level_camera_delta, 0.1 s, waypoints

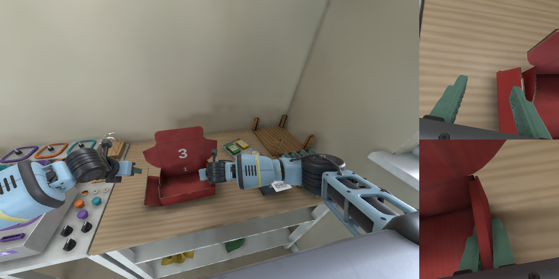R -2 562 451, -14 79 60, 97 0 23, 9. L -321 455 374, 4 82 57, 100 -6 1, 55. Base. Camera 1450, 0 61 79, 100 0 0

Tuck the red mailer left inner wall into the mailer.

R502505500502500500498 L480510500505487494500 B500500500
